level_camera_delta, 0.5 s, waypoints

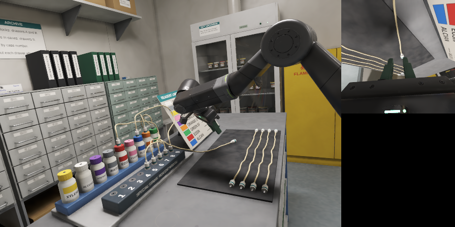R 163 255 836, 46 83 32, -40 -13 91, 23. Base. Camera 356, -2 19 98, 99 13 0

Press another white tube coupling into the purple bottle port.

R541531543501483467500 B500500500
